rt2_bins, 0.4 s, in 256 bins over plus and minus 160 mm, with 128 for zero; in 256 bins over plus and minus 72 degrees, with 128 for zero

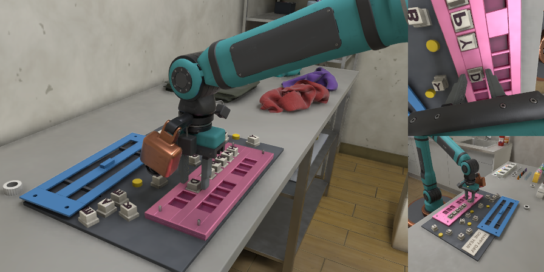R 562 24 43, 0 0 -100, -97 -23 0, 39. Camera 117 527 437, 59 -70 -40, -75 -66 4

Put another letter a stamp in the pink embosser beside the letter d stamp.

0 152 99 144 128 128 102 165
